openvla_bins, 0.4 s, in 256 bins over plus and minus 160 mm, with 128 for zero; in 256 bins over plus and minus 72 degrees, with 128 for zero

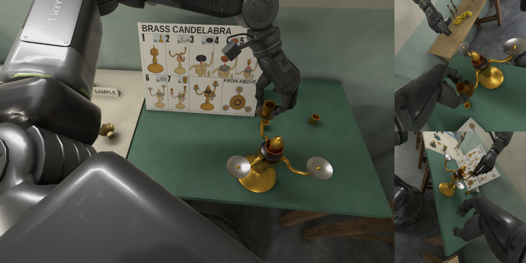R 417 146 354, 2 52 85, -68 -62 40, 34, tips 14 23 124, 24 71 125, 7 71 125, -10 40 66, -21 39 59. L 184 -69 503, 1 52 86, -76 -55 34, 27, tips 15 -26 124, 24 -69 126, 6 -67 125, -10 -41 63, -22 -40 57. Base. Head 35 57. Camera 611, -2 -52 -85

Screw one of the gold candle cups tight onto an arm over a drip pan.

128 128 128 128 128 128 89 128 128 128 128 128 128 128 128 128 128 128 128 128 128 128 128 129 127 127 105 91 57 129 123 128 128 127 128 129 128 128 128 129 130 129 129 130 128 128 128 128 128
